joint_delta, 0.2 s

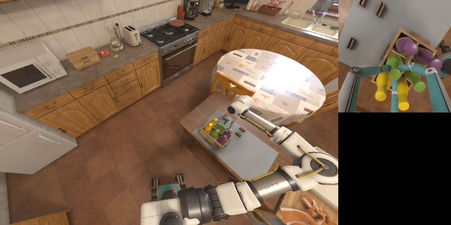R joints -6 119 9 111 117 -76 -101, 481 -484 167, -1 3 -100, -56 83 3, 19, tips 0 -15 198, 13 8 199, -14 8 199. Torso joints 268. Base. Camera 141 -20 979, 54 -6 -84, -13 -99 -1

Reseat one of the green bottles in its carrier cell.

R499498498502497502501485t500517494i479486490m522483489 B500500500
